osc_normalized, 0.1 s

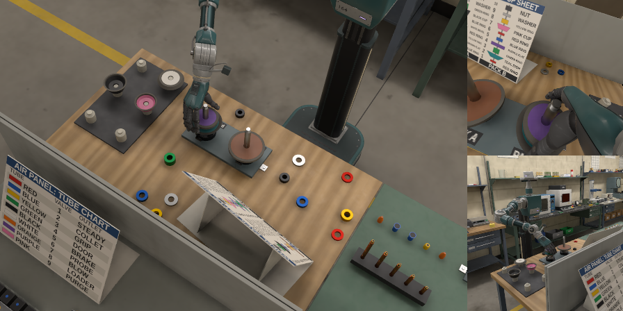R 614 -226 952, 0 37 -93, 100 -2 -1, 96, tips 16 -14 122, 21 107 124, 4 108 125, -13 112 120, -28 104 102. Base. Camera 1495 430 2506, -45 -27 -85, -57 82 4

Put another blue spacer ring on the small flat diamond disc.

[-0.002, -0.001, 0.044, 0.000, 0.000, 0.000, -1.00, 0.000, 0.000, 0.000, 0.000, 0.000, 0.000, 0.000, 0.000, 0.000, 0.000, 0.000, 0.000, 0.000, 0.000, 0.000, 0.000, 0.000, 0.000]
